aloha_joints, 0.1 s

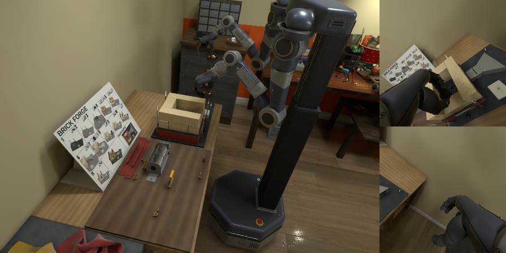R joints 70 28 -43 105 33 -87 -14, 460 -384 263, 0 0 -100, 100 0 0, 64, tips 15 7 125, 24 86 125, 6 86 125, -10 40 66, -21 39 59. L joints -33 0 4 122 -17 -89 25, 393 87 230, 0 0 -100, -100 -1 0, 19, tips 15 -31 124, 24 -65 125, 6 -64 125, -10 -43 56, -22 -42 51. Torso joints 741. Base. Camera 277 1178 832, 12 -80 -59, -98 -20 8
[-0.575, 0.006, 0.070, 2.126, -0.305, -1.552, 0.430, 0.20, 0.015, -0.031, 0.124, 0.024, -0.065, 0.125, 0.006, -0.064, 0.125, -0.010, -0.043, 0.056, -0.022, -0.042, 0.051, 1.214, 0.490, -0.756, 1.826, 0.567, -1.527, -0.243, 0.67, 0.015, 0.007, 0.125, 0.024, 0.086, 0.125, 0.006, 0.086, 0.125, -0.010, 0.040, 0.066, -0.021, 0.039, 0.059, 0.741, 0.000, 0.000, 0.000]

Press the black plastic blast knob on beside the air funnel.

[-0.649, 0.085, -0.010, 2.063, -0.329, -1.579, 0.465, 0.04, 0.016, -0.050, 0.118, 0.023, -0.056, 0.122, 0.006, -0.055, 0.122, -0.010, -0.043, 0.056, -0.021, -0.041, 0.051, 1.214, 0.490, -0.755, 1.825, 0.568, -1.527, -0.243, 0.67, 0.015, 0.007, 0.124, 0.024, 0.086, 0.125, 0.006, 0.086, 0.125, -0.010, 0.040, 0.065, -0.021, 0.039, 0.059, 0.741, 0.000, 0.000, 0.000]
